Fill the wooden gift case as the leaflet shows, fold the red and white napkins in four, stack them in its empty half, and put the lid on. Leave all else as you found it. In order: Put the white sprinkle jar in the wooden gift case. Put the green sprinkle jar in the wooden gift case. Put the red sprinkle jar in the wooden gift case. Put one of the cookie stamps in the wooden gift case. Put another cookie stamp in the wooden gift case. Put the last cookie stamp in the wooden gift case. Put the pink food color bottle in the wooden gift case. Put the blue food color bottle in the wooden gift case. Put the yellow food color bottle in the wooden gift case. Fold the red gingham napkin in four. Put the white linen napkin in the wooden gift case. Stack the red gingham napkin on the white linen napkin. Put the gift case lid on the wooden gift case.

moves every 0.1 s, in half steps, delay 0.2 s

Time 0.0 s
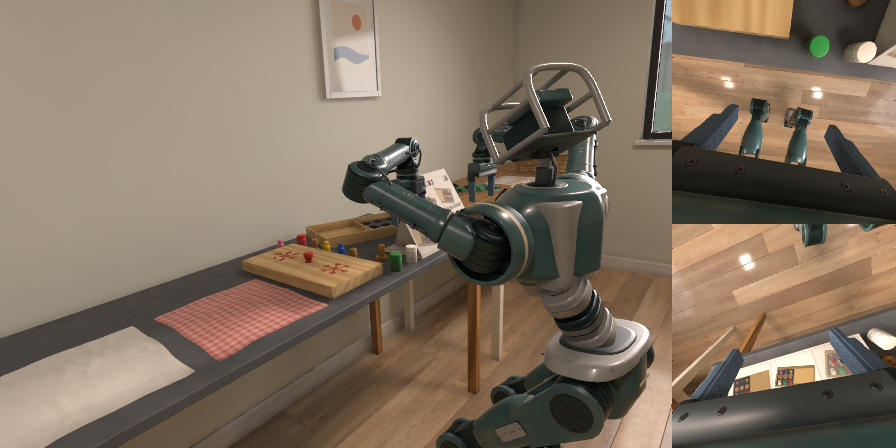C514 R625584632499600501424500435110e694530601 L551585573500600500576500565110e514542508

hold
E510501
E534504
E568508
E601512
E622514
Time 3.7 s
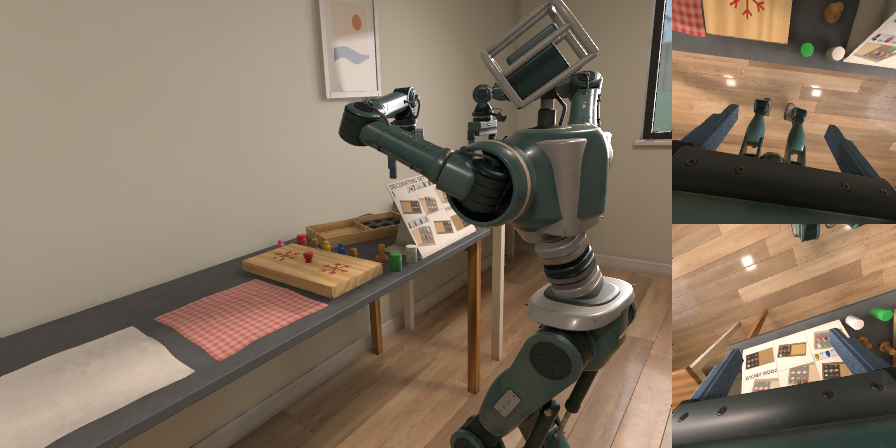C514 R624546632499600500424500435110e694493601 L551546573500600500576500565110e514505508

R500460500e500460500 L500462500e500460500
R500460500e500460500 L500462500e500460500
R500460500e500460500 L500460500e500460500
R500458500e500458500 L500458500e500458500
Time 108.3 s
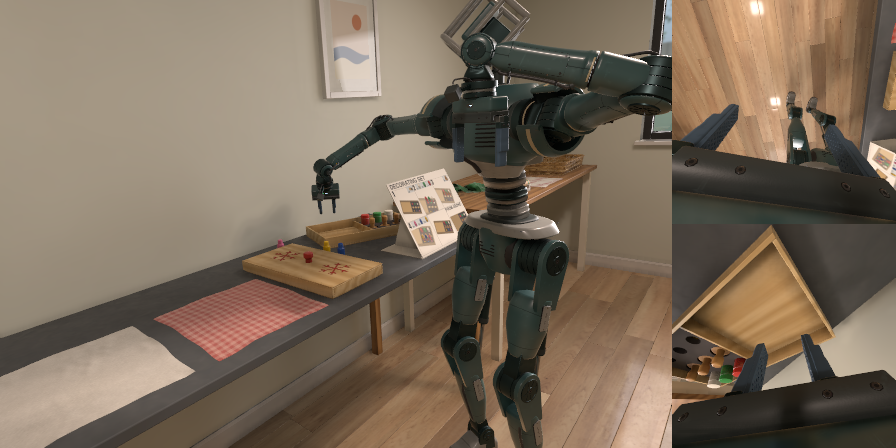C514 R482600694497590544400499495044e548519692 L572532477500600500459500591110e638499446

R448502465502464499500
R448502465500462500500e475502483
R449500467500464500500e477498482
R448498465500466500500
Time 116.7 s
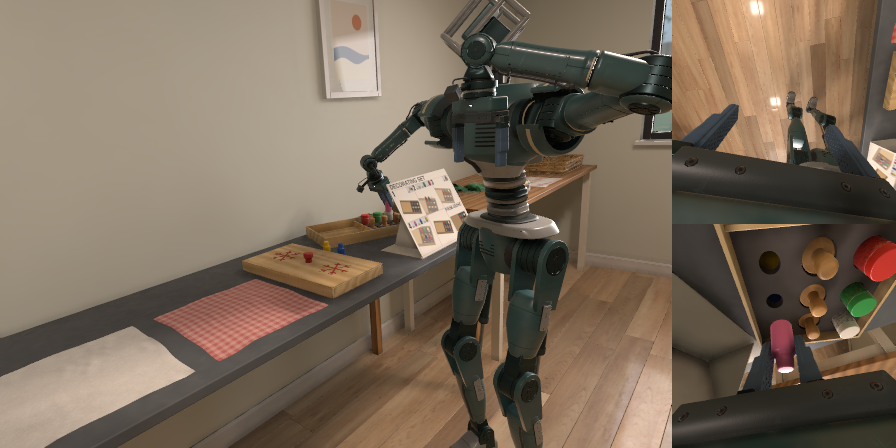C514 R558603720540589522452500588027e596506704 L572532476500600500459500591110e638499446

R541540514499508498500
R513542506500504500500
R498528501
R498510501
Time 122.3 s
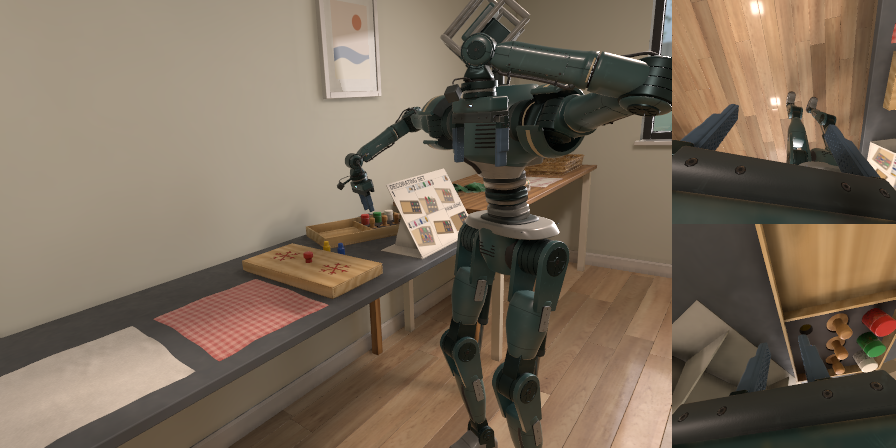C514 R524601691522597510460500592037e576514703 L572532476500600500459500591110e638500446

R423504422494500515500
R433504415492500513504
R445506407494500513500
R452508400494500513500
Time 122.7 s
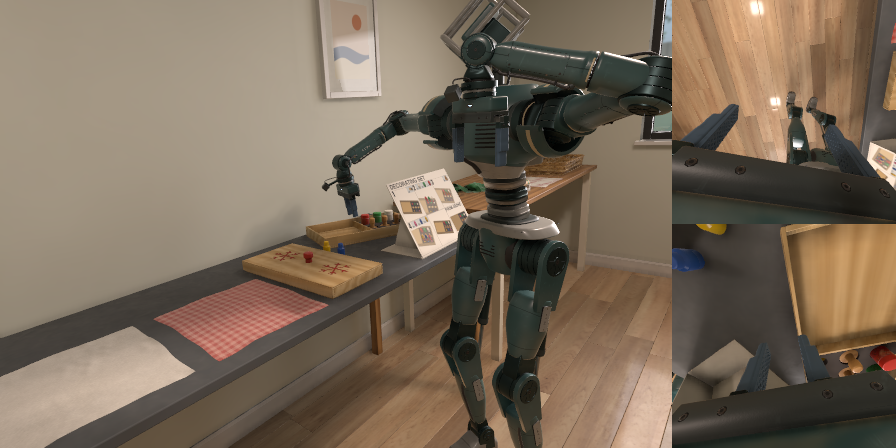C514 R508602674512599505460500592041e563516700 L572532477500600500459500591110e638500446

R459510398494500513500
R464512398494500513503
R473522408495500510500e443508469
R482534422498500507500e442502465
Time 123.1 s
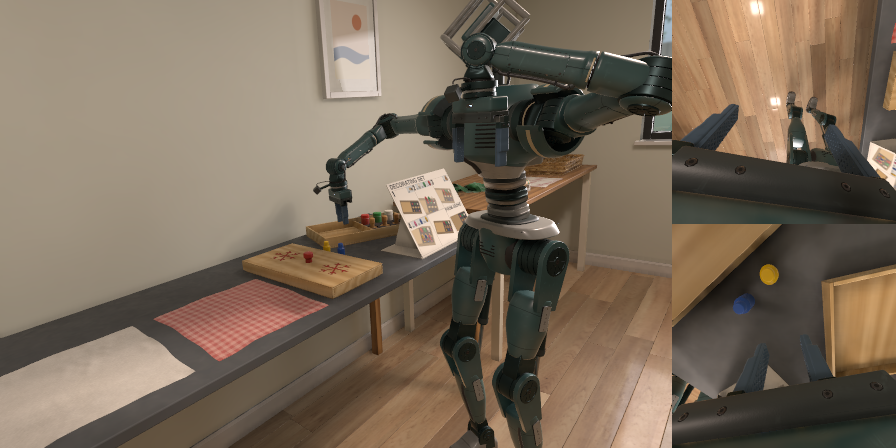C514 R498604653503600501460500592044e551518694 L572532476500600500459500591110e638500446

R494540445e456504469
R502538468
R506526487
R503510497498500501500
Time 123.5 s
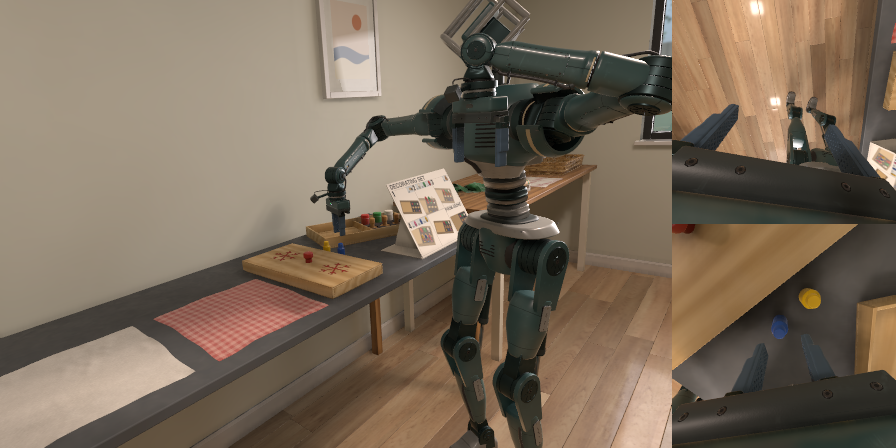C514 R496612641500600501460499592044e541519687 L572532476500600500459500591110e638499446

hold
hold
R498514501
R496532501
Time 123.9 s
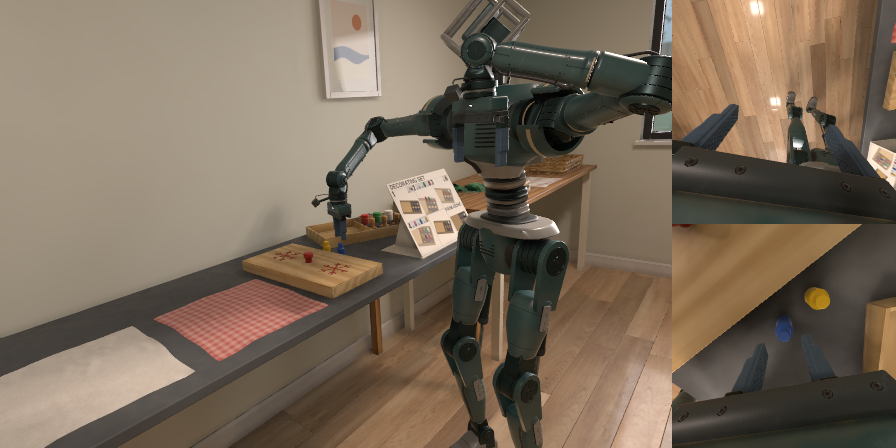C514 R497613640500600500460500592044e541520687 L572532477500600500459500591110e638499446

R498550501
R498558501
R501552502
R501536502
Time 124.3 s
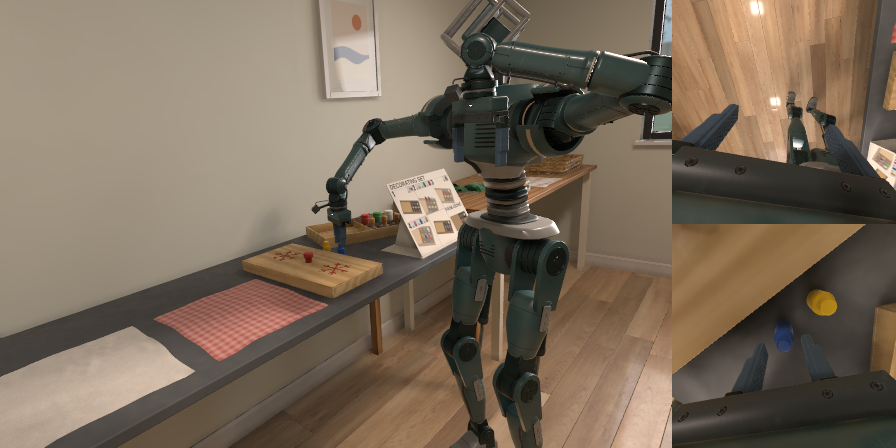C514 R496622640500600500460500592044e537522684 L572532476500600500459500591110e638499446

R500518500
hold
hold
hold
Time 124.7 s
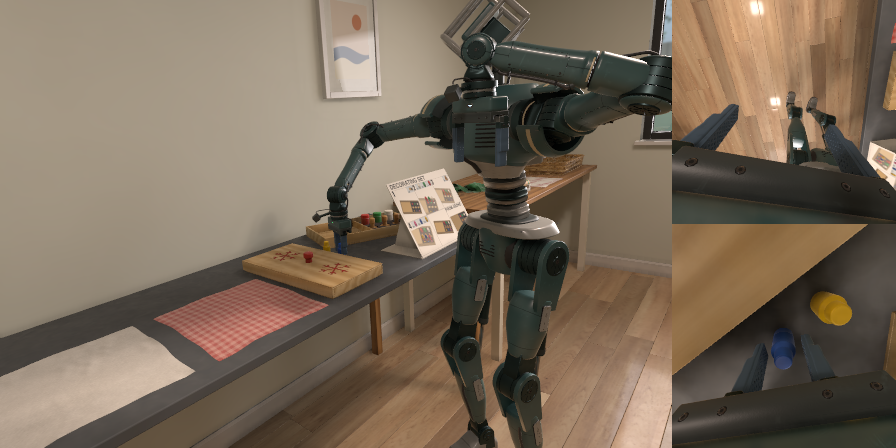C514 R496627640500600500460500592044e536524682 L572532476500600500459500591110e638499446

R500498500500500500496
hold
R500500500500500500496
hold
R500500500500500500496
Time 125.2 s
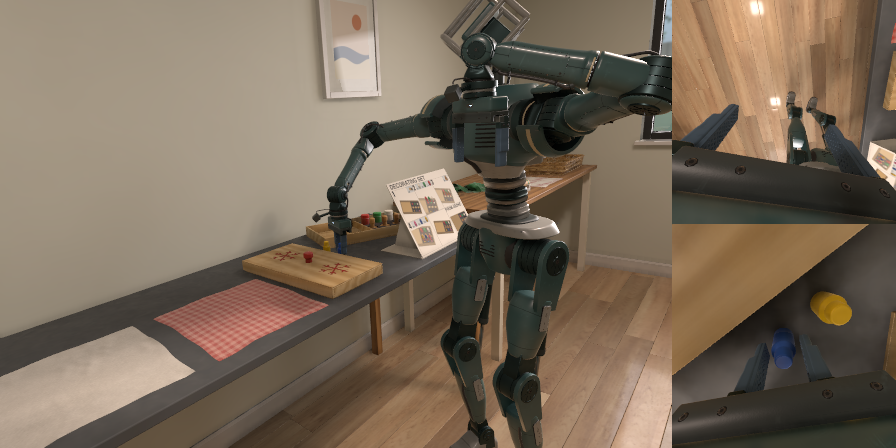C514 R496627640500600500460500592036e536524682 L572532476500600500459500591110e638499446

hold
R500500500500500500496
hold
R500500500500500500496
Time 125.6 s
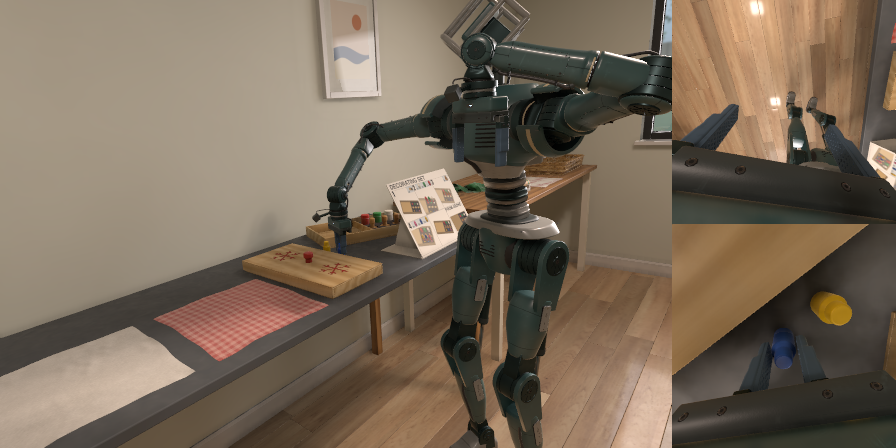C514 R496627640500600500460500592028e536524682 L572532476500600500459500591110e638499446

hold
R500500500500500500496
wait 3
R500474500
R501446502
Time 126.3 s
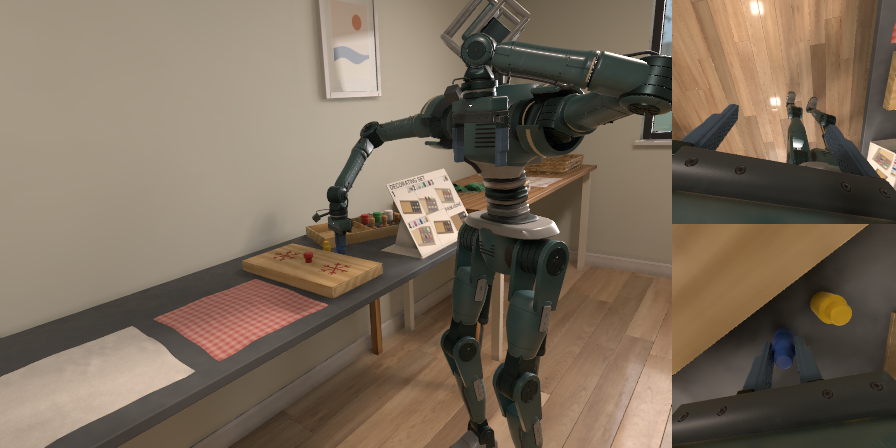C514 R496627640500600500460500592027e536524682 L572532476500600500459500591110e638499446

R501418502
R503406509
R508418537
R514440567
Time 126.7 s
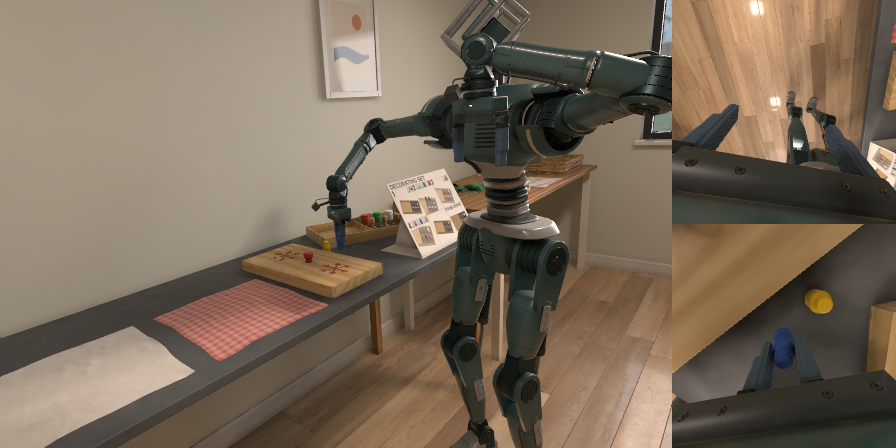C514 R497612641499600500460500592027e542520688 L572532476500600500459500591110e638499446

R520468590
R523488600
R524496604
R526498603
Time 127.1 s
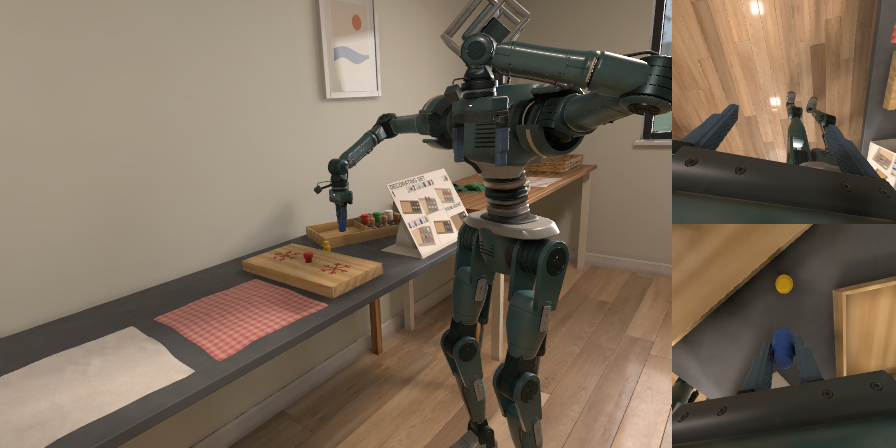C514 R500603658500600500460500592027e556517697 L572532477500600500459500591110e638499446

R540498599e572496524
R553498590e580498524
R569500580e585496520
R577500571e587490513
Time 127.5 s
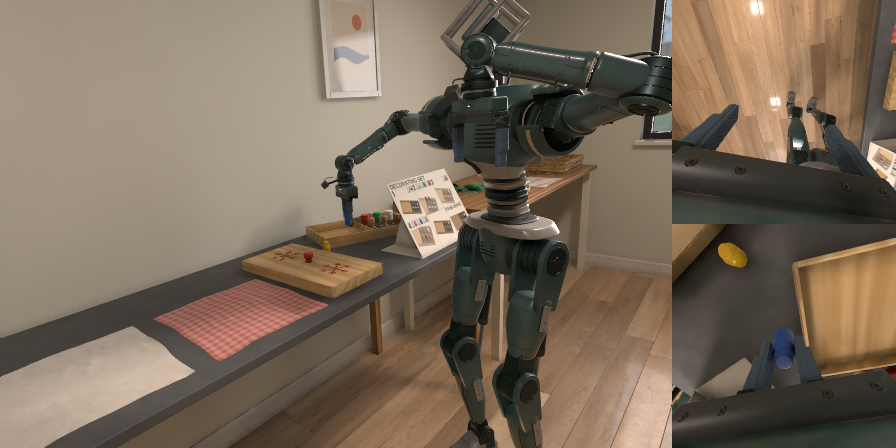C514 R509603679500600500460500592027e572515703 L572532476500600500459500591110e638500446

R582502569e587486507
R582502569501500497500e585486503
R582500567e583490497
R579500566
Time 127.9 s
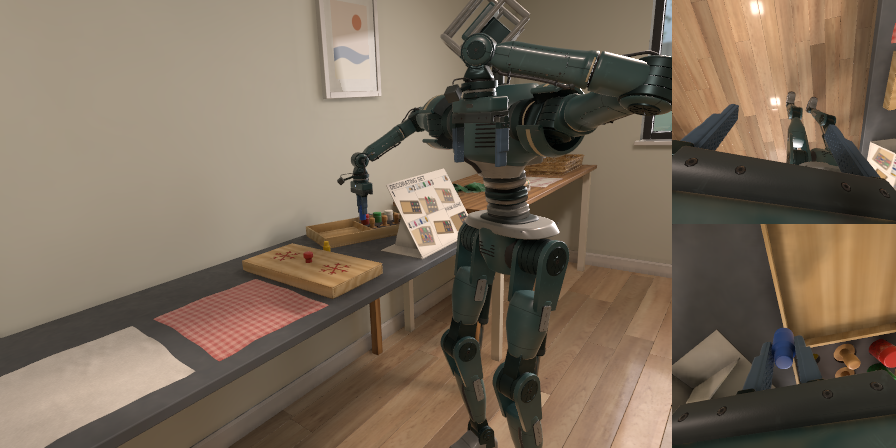C514 R526603694500600500460500592027e591513704 L572532476500600500459500591110e638499446

R580500568
R580500568
R582510567e563492485
R575522561e552506487
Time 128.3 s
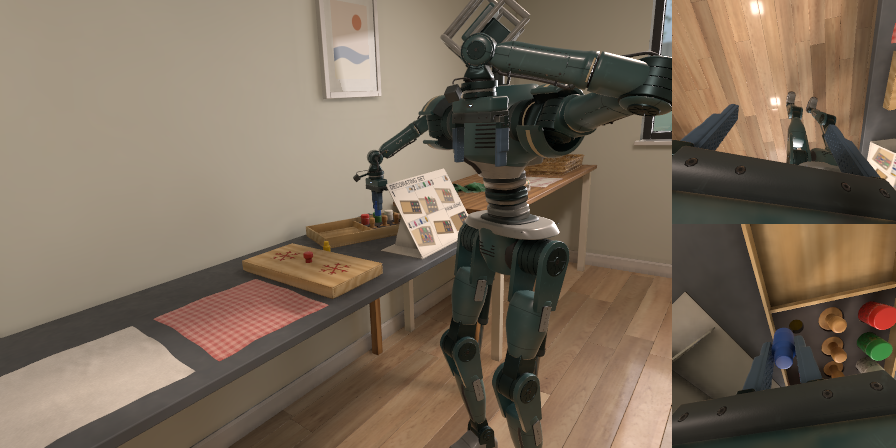C514 R543603708500600500460500592027e606509702 L572532476500600500459500591110e638500446

R552548542e521520495
R527570523e495532504
R507568508
R501550502
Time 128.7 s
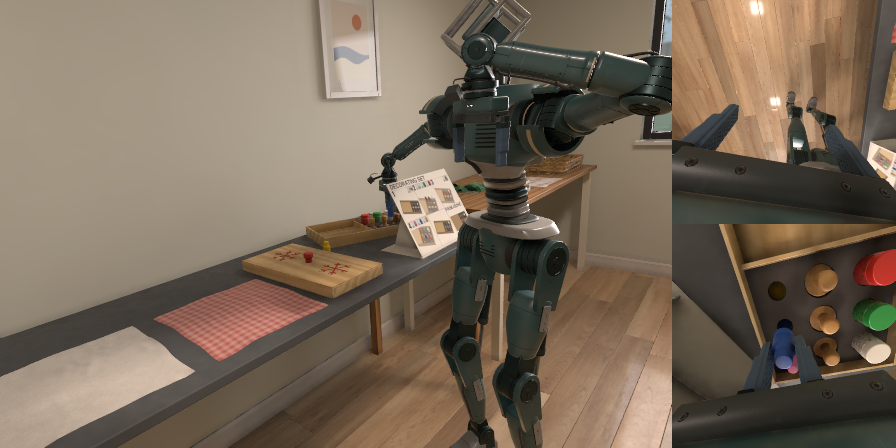C514 R554613717501600500460501592027e612513701 L572532476500600500459500591110e638500446

R500528500
R500508500
hold
hold
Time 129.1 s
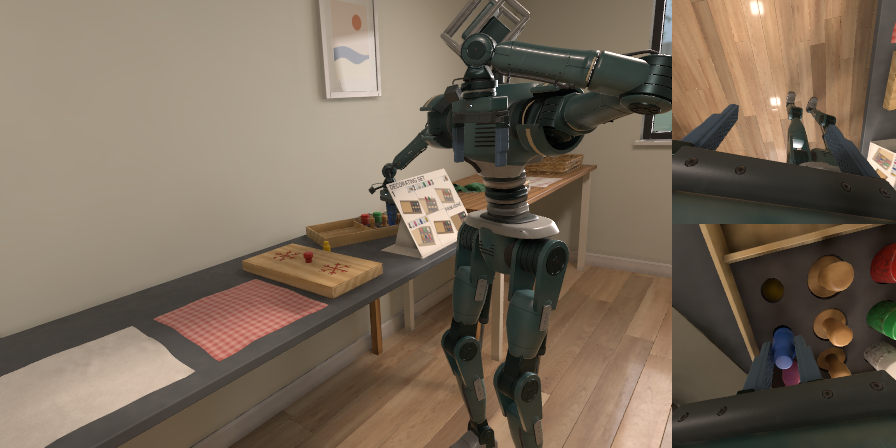C514 R554620718501600500460500592027e609516702 L572532476500600500459500591110e638499446

R501502497
R501506497
R501510497
R500512500
R500512500
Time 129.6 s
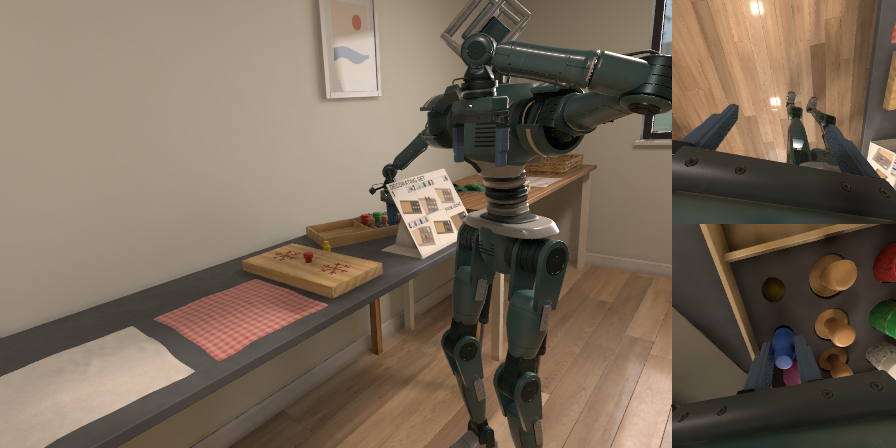C514 R555621717501600500460500592027e609517702 L572532476500600500459500591110e638499446

R500510500
R500508500
R500508500
hold
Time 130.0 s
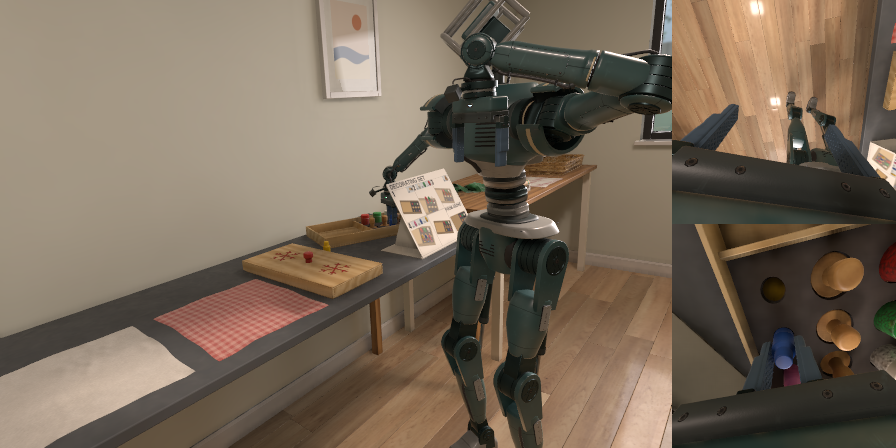C514 R555623717501600500460500592027e608518702 L572532476500600500459500591110e638499446

hold
hold
R500502500
R500504500
R500506500
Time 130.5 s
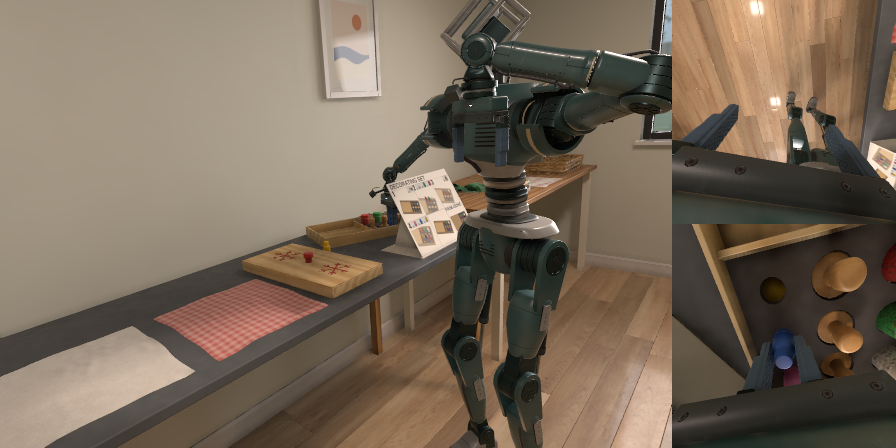C514 R555624717501600500460500592027e607518702 L572532476500600500459500591110e638499446

R500508500
R500508500
R500506500
hold
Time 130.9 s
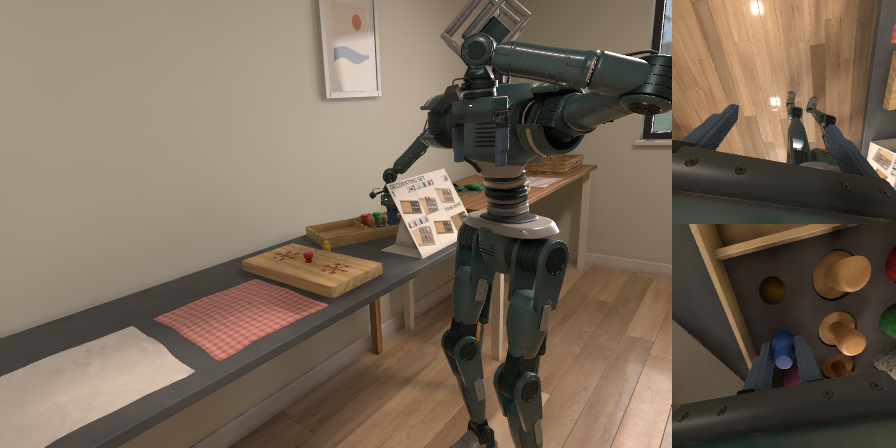C514 R555625717501600500460500592027e607519702 L572532477500600500459500591110e638499446

hold
hold
R500500500500500500510
hold
hold
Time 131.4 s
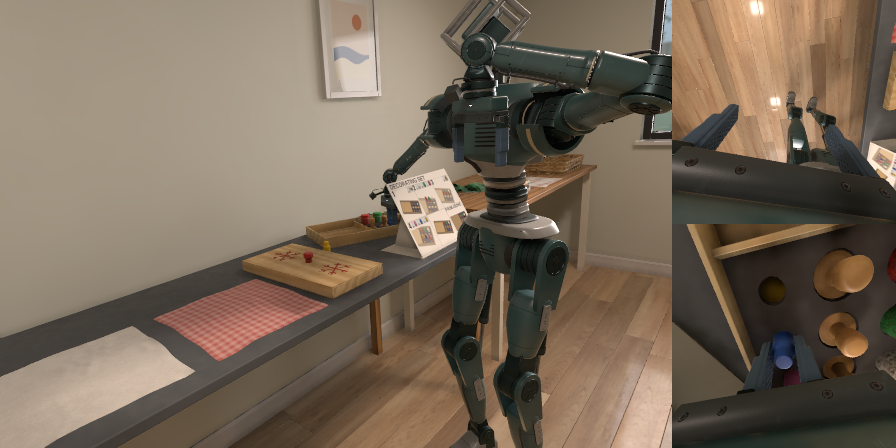C514 R555626717501600500460500592027e607519702 L572532477500600500459500591110e638499446

hold
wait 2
R500474500e514492497
R497448499
R489426491
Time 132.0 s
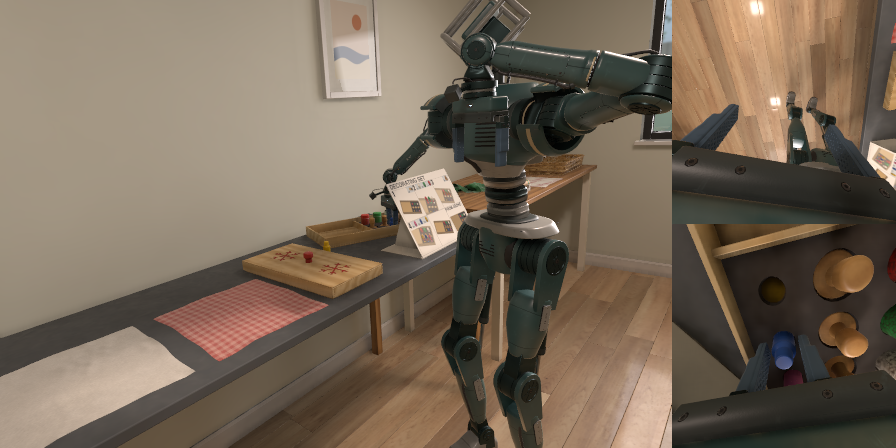C514 R555625717501600500460500592037e608518702 L572532477500600500459500591110e638499446

R475418481
R454428465e500472500
R439448449e479490505
R428472438e457498510
